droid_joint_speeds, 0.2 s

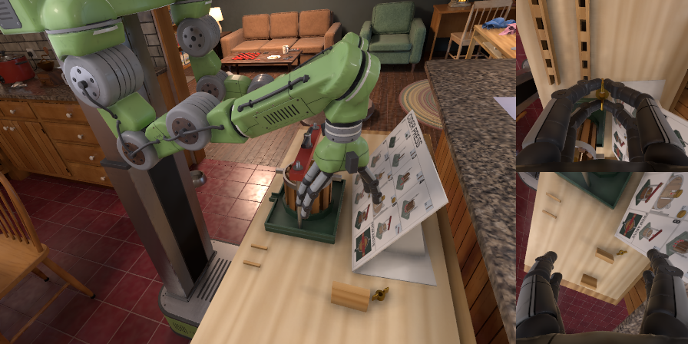R joints 0 15 86 14 115 154 85, 576 -200 274, 0 0 -100, 87 50 0, 126, tips 18 -74 147, 18 74 147, -18 74 147, -18 -74 146. L joints 12 5 65 49 75 -165 -115, 543 294 193, 1 0 -100, 100 2 1, 0, tips 18 7 146, 18 -6 146, -18 -6 146, -18 7 146. Torso joints 717. Base. Camera 617 -647 668, -35 74 -58, 93 35 -11

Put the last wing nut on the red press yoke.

[0.00, -0.02, 0.02, 0.00, 0.00, 0.01, -0.01, 0.00, 0.000, 0.000, 0.000, 0.000, 0.000, 0.000, 0.000, 0.000, 0.000, 0.000, 0.000, 0.000, 0.00, -0.02, 0.02, 0.00, 0.01, -0.01, 0.01, 1.00, 0.000, 0.000, 0.000, 0.000, 0.000, 0.000, 0.000, 0.000, 0.000, 0.000, 0.000, 0.000, 0.000, 0.000, 0.000, 0.00]
